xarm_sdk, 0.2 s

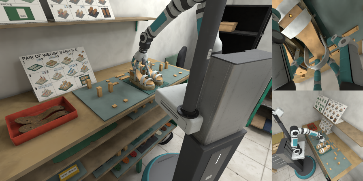R 530 159 135, 28 11 -96, 89 34 30, 93, tips 0 -119 127, 51 -17 147, 13 18 146, -13 18 147, -49 -16 147. Base. Camera -402 577 543, 79 -35 -51, -39 -92 2
arm.set_servo_cartesian([529.8, 158.7, 135.2, 162.8, 0.0, 110.9])
arm.set_gripper_position(499)
arm.move_thumb(0.0, -118.9, 126.9)
arm.move_index(50.6, -16.5, 146.9)
arm.move_middle(12.8, 17.7, 146.2)
arm.move_ring(-13.5, 18.2, 146.7)
arm.move_little(-49.1, -16.0, 147.3)
base.move(0.0, 0.0, 0.0)

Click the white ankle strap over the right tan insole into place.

arm.set_servo_cartesian([529.0, 158.7, 137.2, 162.8, 0.0, 110.9])
arm.move_index(50.5, -16.7, 146.6)
arm.move_middle(12.8, 17.7, 146.1)
arm.move_ring(-13.7, 18.0, 146.3)
arm.move_little(-48.1, -15.4, 146.4)
